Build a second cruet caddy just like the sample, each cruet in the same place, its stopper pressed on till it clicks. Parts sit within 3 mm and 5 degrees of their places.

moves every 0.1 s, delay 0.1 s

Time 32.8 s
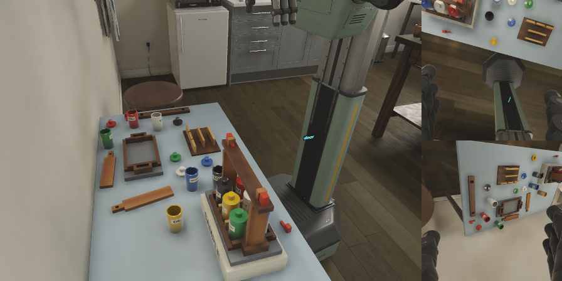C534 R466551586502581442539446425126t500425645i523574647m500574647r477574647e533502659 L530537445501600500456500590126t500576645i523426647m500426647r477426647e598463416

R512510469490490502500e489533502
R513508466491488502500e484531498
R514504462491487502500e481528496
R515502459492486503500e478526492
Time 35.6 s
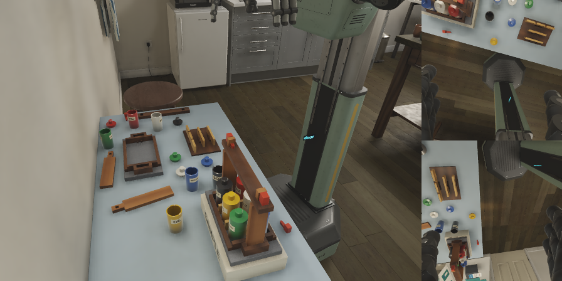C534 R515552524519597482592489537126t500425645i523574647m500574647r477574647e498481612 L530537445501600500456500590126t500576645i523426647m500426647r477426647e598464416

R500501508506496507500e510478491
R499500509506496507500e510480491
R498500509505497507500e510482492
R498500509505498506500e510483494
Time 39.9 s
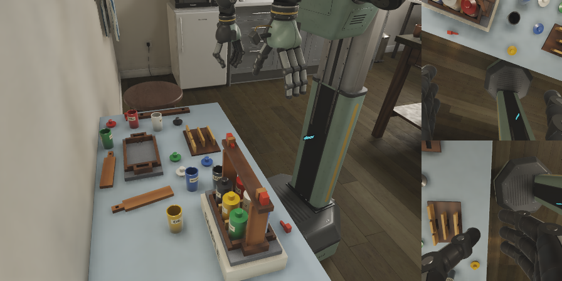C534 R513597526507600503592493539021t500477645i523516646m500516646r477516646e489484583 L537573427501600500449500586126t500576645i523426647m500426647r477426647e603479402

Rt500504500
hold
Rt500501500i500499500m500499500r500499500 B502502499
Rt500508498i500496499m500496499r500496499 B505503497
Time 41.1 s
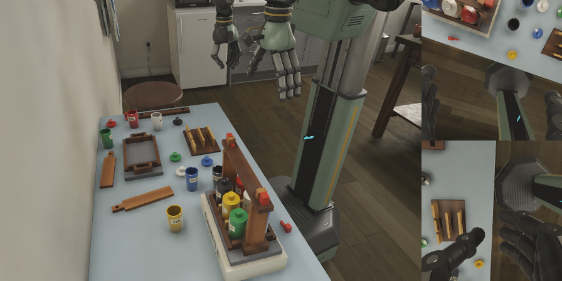C534 R510597523507600503592493537016t500482645i523516646m500516646r477516646e488484581 L533573424500600500450500587126t500576645i523426647m500426647r477426647e599479398

hold
hold
hold
hold
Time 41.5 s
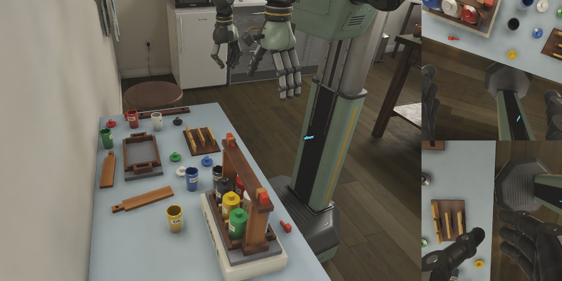C534 R510597523507600503592493537016t500482645i523516646m500516646r477516646e488484581 L533573424501600500450500587126t500576645i523426647m500426647r477426647e599479398

hold
hold
hold
hold
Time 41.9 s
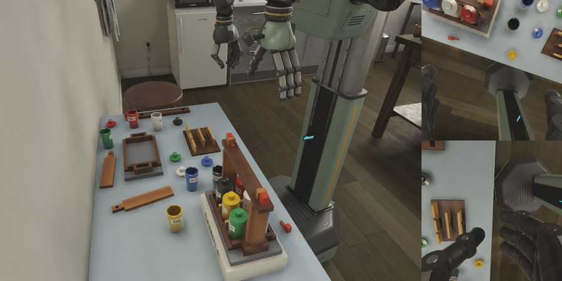C534 R510597523507600503592493537016t500482645i523516646m500516646r477516646e488484581 L533573424501600500450500587126t500576645i523426647m500426647r477426647e599479398

hold
L501499501
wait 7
R495506495
R487514487
R479524479500502500500
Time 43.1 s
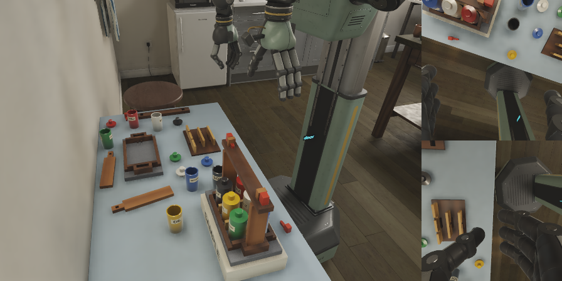C534 R509599521507600503592493537016t500482645i523516646m500516646r477516646e486486578 L533573424500600500450500587126t500576645i523426647m500426647r477426647e599479398

R473530473500503500500
R470533470500503500500
R469535468499503501500e491536472
R469536468499503501500
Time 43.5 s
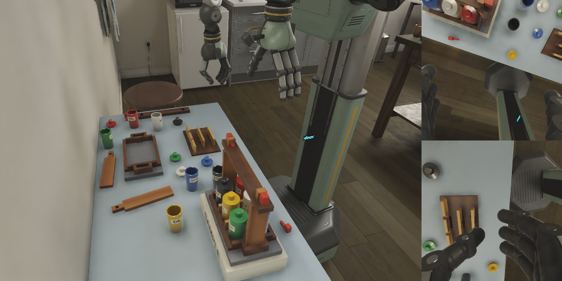C534 R494614507507600503594492533016t500482645i523516646m500516646r477516646e483499565 L533573424501600500450500587126t500576645i523426647m500426647r477426647e599479398

R469536469499503500500
R469535469499503501500
R470534470499503501500e502539471
R476530476e503536476
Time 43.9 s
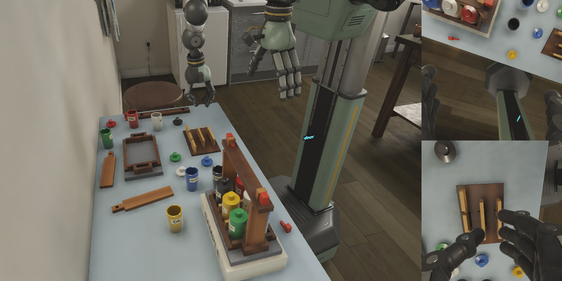C534 R481630493508600502595492529016t500482645i523516646m500516646r477516646e483514552 L533573424500600500450500587126t500576645i523426647m500426647r477426647e599479398

R484525483499502501500
R491518491499501501500
R498513499
R501506502
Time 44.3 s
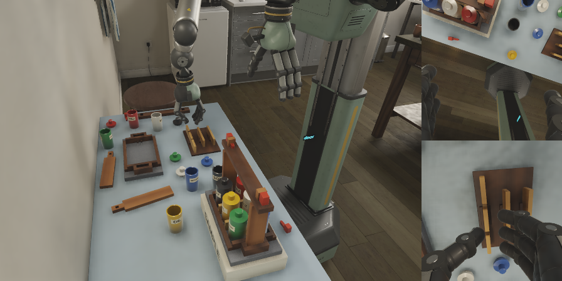C534 R476638488508600502596492528016t500482645i523516646m500516646r477516646e484523546 L533573424501600500450500587126t500576645i523426647m500426647r477426647e599479398

R501502502
hold
hold
hold
hold
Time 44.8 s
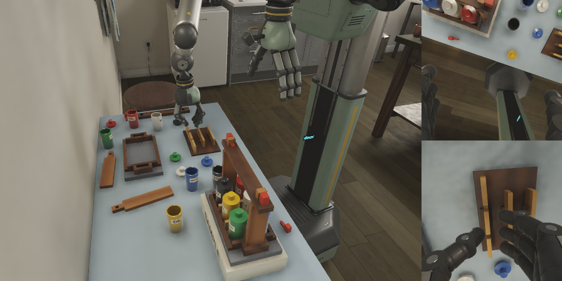C534 R476640488508600502596492528016t500482645i523516646m500516646r477516646e484523546 L533573424501600500450500587126t500576645i523426647m500426647r477426647e599479398

R501498502
hold
hold
hold
R499511502e500514497
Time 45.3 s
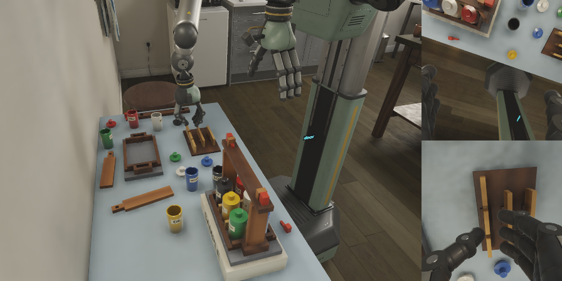C534 R476639488507600502596492528016t500482645i523516646m500516646r477516646e484523546 L533573424501600500450500587126t500576645i523426647m500426647r477426647e599479398

R498522503501501500500e503525497
R498526503e504528495
R498523502e505519494
R500518502e504514494
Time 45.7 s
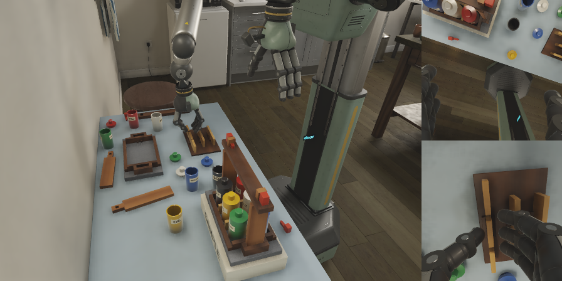C534 R475651489508600503596492527016t500482645i523516646m500516646r477516646e485533545 L533573424501600500450500587126t500576645i523426647m500426647r477426647e599479398

R501511501
hold
hold
R500499501t500502500i500499500m500499500r500499500
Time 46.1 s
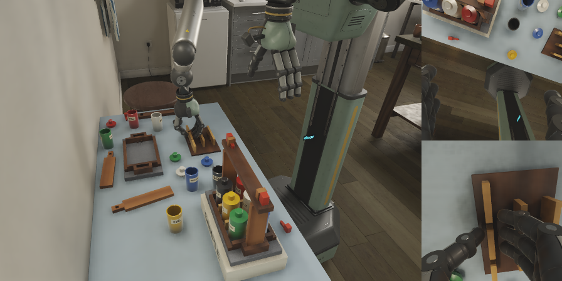C534 R475653489508600503596492527016t500482645i523516646m500516646r477516646e486535544 L533573424500600500450500587126t500576645i523426647m500426647r477426647e599479398

Rt500505500i500495500m500495500r500495500
hold
Rt500505500i500495500m500495500r500495500
Rt500505500i500495500m500495500r500495500
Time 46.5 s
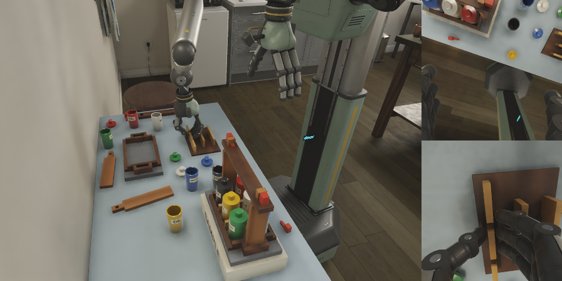C534 R475653489508600503596492527007t500487645i523511647m500511647r477511647e486535544 L533573424501600500450500587126t500576645i523426647m500426647r477426647e599479398

Rt500505500i500495500m500495500r500495500
Rt500501500i500499500m500499500r500499500
Rt500509496i500496498m500496498r500496498
Rt500518491i500492496m500492496r500492496
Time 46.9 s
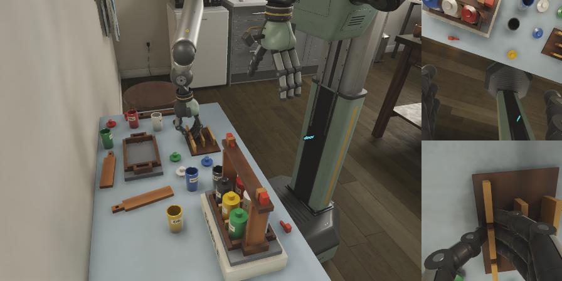C534 R475653489508600503596492527005t500487646i523510647m500510647r477510647e486535544 L533573424501600500450500587126t500576645i523426647m500426647r477426647e599479398

Rt500523487i500489495m500489495r500489495
Ri500489495m500489495r500489495
Rt500522488i500488495m500488495r500488495
hold
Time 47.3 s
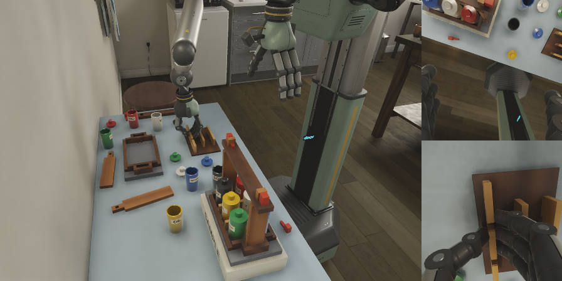C534 R475653489508600503596492527002t500489644i523509646m500509646r477509646e486535544 L533573424501600500450500587126t500576645i523426647m500426647r477426647e599479398

hold
R501492502
R500482501500499500500
R497466499500495500500
R495455496500490500500
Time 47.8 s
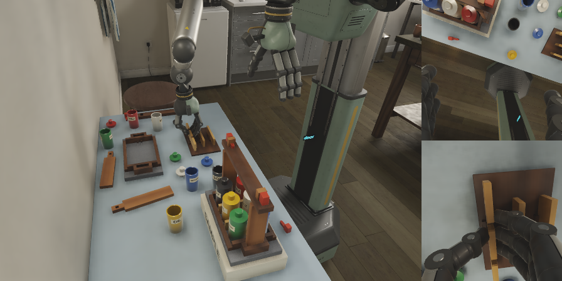C534 R475648489508600503596492528002t500489644i523509646m500509646r477509646e485529545 L533573424501600500450500587126t500576645i523426647m500426647r477426647e599479398

R493452495500489500500
R494459495500490499500
R496476498500494499500
hold
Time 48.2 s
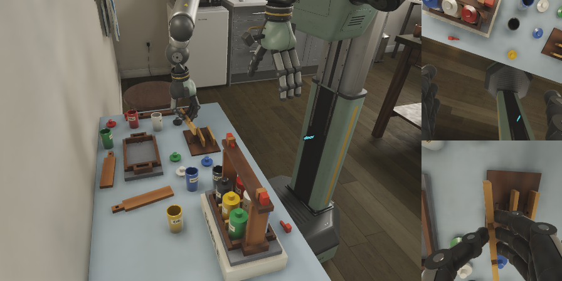C534 R472629486507600503590492543002t500489644i523509646m500509646r477509646e485518545 L533573424500600500450500587126t500576645i523426647m500426647r477426647e599479398

hold
hold
hold
hold
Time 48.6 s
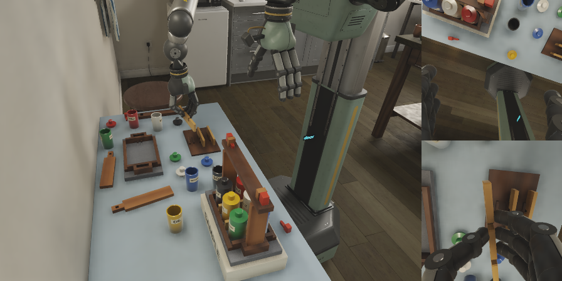C534 R472629486508600504590492543002t500489644i523509646m500509646r477509646e485518545 L533573424501600500450500587126t500576645i523426647m500426647r477426647e599479398

B500504497
B502514490
B504528481
B506541472
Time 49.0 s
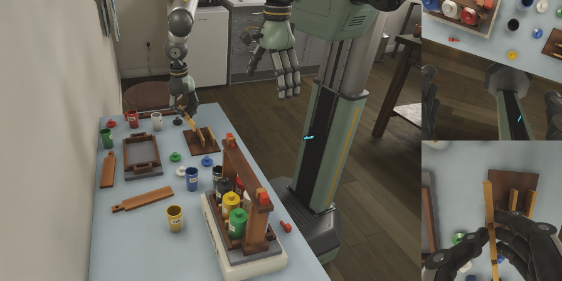C534 R472629486508600503591492540002t500489644i523509646m500509646r477509646e487518543 L531572422501600499452501588126t500576645i523426647m500426647r477426647e597479393

B507549466
B508550466
B508546468
B506538474
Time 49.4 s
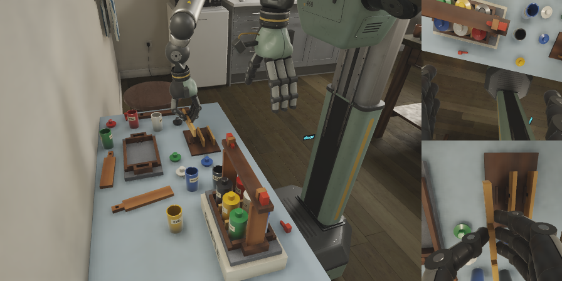C534 R475629477508600503595492531002t500489644i523509646m500509646r477509646e494519535 L528573408500600500461500592126t500576645i523426647m500426647r477426647e589479374

B504526482
B502511492
B506501498
B514498500
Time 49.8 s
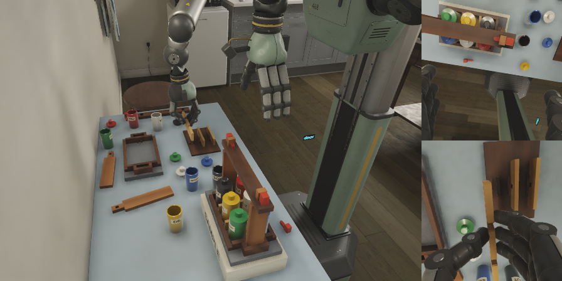C534 R474629475508600503596492527002t500489644i523509646m500509646r477509646e495518532 L524573404500600500465500594126t500576645i523426647m500426647r477426647e584479368

B523499500
B533500501
B541500501
B546500501
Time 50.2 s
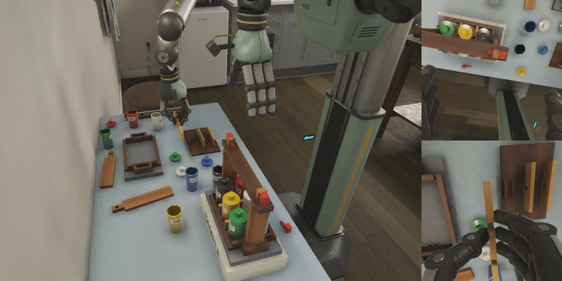C534 R460629472508600502596492527002t500489644i523509646m500509646r477509646e483519528 L511573401500600500464500593126t500576645i523426647m500426647r477426647e571479365

R501499501 B546501500
B547500500
B545500500
B539500501
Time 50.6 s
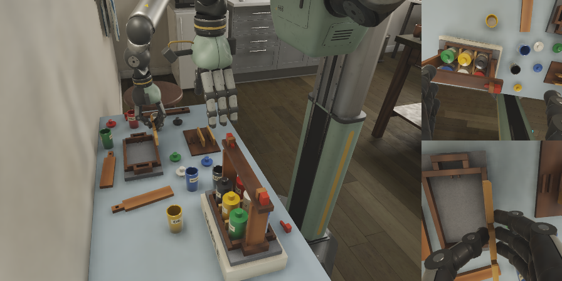C534 R441629466508600502596492528002t500489644i523509646m500509646r477509646e463518522 L492573395500600500464500593126t500576645i523426647m500426647r477426647e553479359

B531500500
B523500500
B514500500
R503497502500500501500
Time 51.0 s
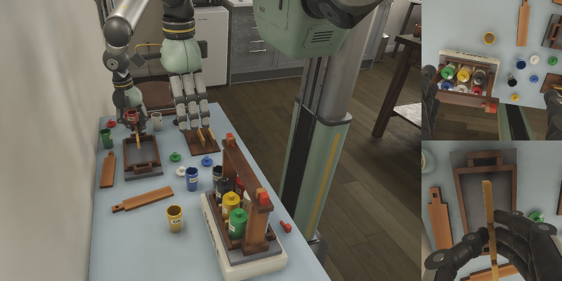C534 R431629462508600503596491528002t500489644i523509646m500509646r477509646e453518519 L481573392501600500464500593126t500576645i523426647m500426647r477426647e543479355

hold
R502499502
hold
hold
